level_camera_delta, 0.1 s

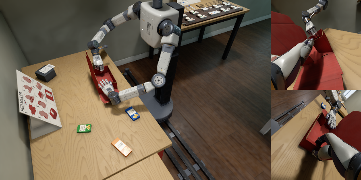R -313 994 1247, -3 100 1, 41 2 -91, 5, tips 17 40 122, 23 59 123, 6 59 122, -10 43 54, -22 42 51. L -224 1035 1019, -20 85 48, 44 52 -73, 27, tips 46 -106 74, 27 -143 97, 4 -154 102, -18 -145 97, -40 -125 83. Base. Camera 1041, -1 71 71, 100 1 0

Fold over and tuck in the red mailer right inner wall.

R500517499503500498495t501517493i500496499m500496499r500500502l501500500 L503520498501500494504t506504503i500500500m500500500r500501500l499507507 B500500500
